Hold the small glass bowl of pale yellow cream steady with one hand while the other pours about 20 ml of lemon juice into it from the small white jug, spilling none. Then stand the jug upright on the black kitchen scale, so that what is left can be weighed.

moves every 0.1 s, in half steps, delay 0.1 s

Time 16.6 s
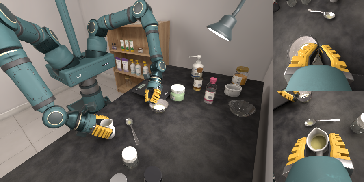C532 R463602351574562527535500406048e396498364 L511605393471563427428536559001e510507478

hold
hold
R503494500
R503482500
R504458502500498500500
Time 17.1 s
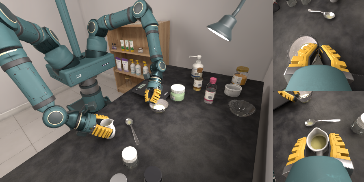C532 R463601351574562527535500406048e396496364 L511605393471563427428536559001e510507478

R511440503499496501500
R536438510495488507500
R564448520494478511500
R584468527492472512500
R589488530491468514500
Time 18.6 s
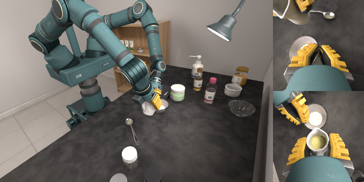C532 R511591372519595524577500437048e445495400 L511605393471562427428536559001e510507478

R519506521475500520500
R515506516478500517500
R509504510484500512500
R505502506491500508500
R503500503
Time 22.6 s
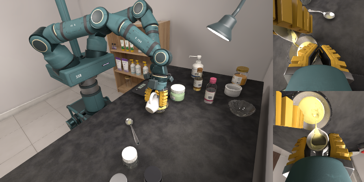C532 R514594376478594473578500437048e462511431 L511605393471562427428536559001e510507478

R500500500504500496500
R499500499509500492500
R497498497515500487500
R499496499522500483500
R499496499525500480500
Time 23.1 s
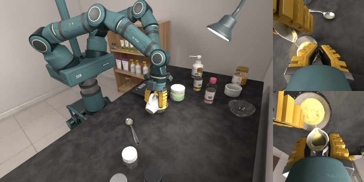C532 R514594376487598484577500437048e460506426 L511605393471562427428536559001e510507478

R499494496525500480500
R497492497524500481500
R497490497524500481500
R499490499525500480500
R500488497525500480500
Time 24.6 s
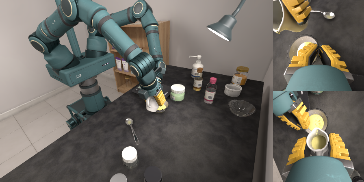C532 R513590375521595525577500437048e447495403 L511605393471562427428536559001e510507478

R495498494504500496500
R493496490506500495500
R493496490507500493500
R492496491509500495500
R492498491509500495500
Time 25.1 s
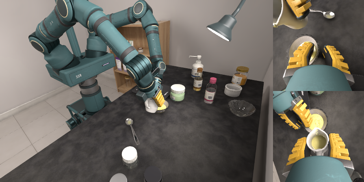C532 R512589373525592530577500437048e444495399 L511605393471562427428536559027e511508478

R491496490507500493500
R491496490507500493500 L501498501
R491496490507500493500 L502492509e499490501
R490496492509500492500 L506484519e500480508
R489496494509500492500 L514468533
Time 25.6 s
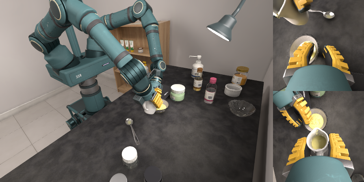C532 R509589370531588537577500437048e440496393 L512604395471562427428536559027e510505479

R492494497510500493500 L520454549
R493496501512500492500 L525438561
R495494510512500489500 L528428566
R500494535512500489500 L530426572500498503500
R510490564512500489500 L530430572498496507500
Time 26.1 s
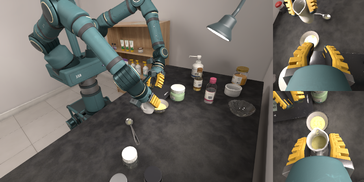C532 R508588373538580546577500437048e436495389 L518587411472562427427536559027e509489491

R518490589512500489500 L534434577497494511500
R523490600512500492500 L537436580495492513500
R525490605512500492500 L539440581496492514500
R523490606510500491500 L539442581496492514500
R522490602510500491500 L539442578496490514500
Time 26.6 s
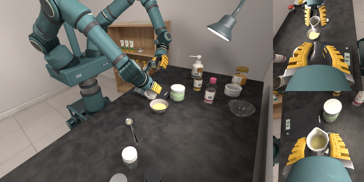C532 R514585399545571554577500436048e436490392 L528571432471557423420529552027e506476507

R523490603510500491500 L539442578495490515500
R523494603509500492500 L533448572496492514500
R522504599510500493500 L528458561497494511500
R517526579509500495500 L522468542497494508500
R512548554506500495500 L514480528
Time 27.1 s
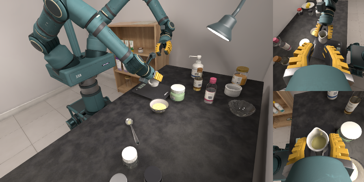C532 R519587425549563560577500437048e439492395 L536558450471551419413522544027e502470518

R507550526 L505492512500500503500
R501542507501500499500
R500528500
R499520499e507514502
R499512499
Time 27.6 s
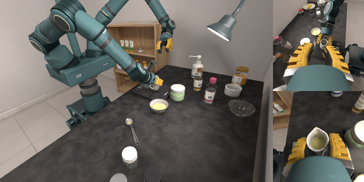C532 R520597428550562561577500437048e442501393 L537557451471550419413521544027e501470518

R500510500 L500500500
hold
R499502499
hold
hold
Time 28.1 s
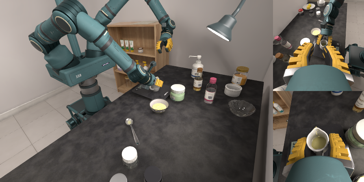C532 R520598429550561561577500437048e443502393 L537557451471550419413521544027e501470518

hold
hold
hold
hold
hold
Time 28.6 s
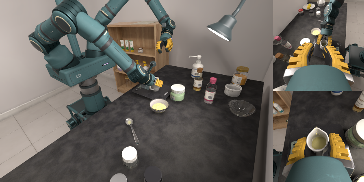C532 R520598429550561561577500437048e443502393 L537557451471550419413521544027e501470518

hold
hold
hold
hold
R500500500
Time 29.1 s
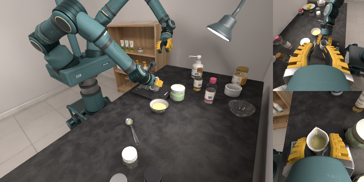C532 R520598429550561561577500437048e443502393 L537557451471550419413521544027e501470518

hold
hold
hold
hold
hold
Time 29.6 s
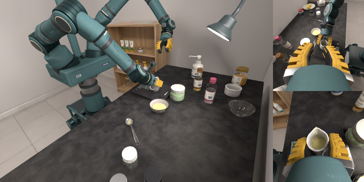C532 R520598429550562561577500437048e443502393 L537557451471550419413521544027e501470518

hold
hold
R500500500500500500534
hold
hold
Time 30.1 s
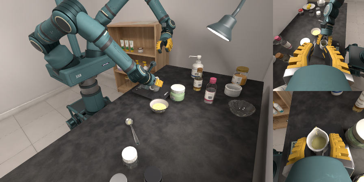C532 R520598429550561561577500437052e443502393 L537557451471550419413521544027e501470518

hold
hold
hold
hold
R496496496
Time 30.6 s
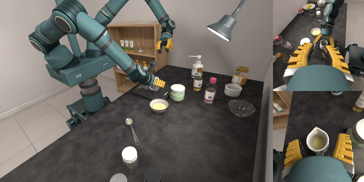C532 R520598429550562561577500437077e443502393 L537557451471550419413521544027e501470518

R491492490
R484482479
R476470471
R471450465
R469432463
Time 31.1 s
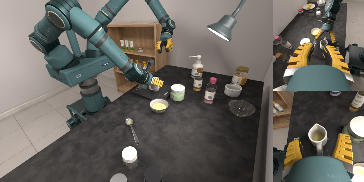C532 R515591422550562561577500436077e437495390 L537557451471550419413521544027e501470518

R471422465
R473422470
R479428476
R483436478
R487456485
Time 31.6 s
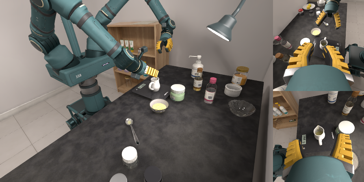C532 R508570414550562561577500436077e427479391 L537557451471550419413521544027e501470518

R492474491
R497488497
R500496497
hold
hold
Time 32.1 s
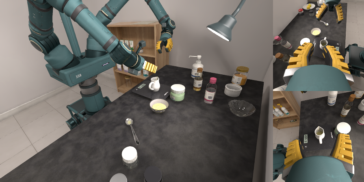C532 R508568413550562561577500437077e425476392 L537557451471550419413521544027e501470518

hold
hold
hold
hold
hold
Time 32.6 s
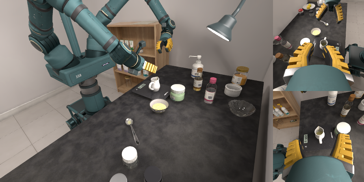C532 R508568413550562561577500437077e426476392 L537557451471550419413521544027e501470518

hold
hold
hold
hold
hold
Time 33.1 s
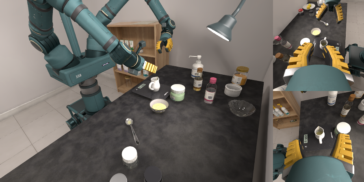C532 R508568413550562561577500437077e426476392 L537557451471550419413521544027e501470518

hold
hold
hold
hold
hold
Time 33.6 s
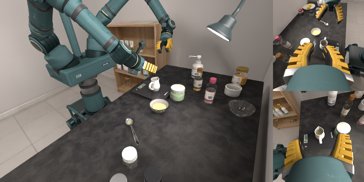C532 R508568413550562561577500437077e426476392 L537557451471550419413521544027e501470518

done
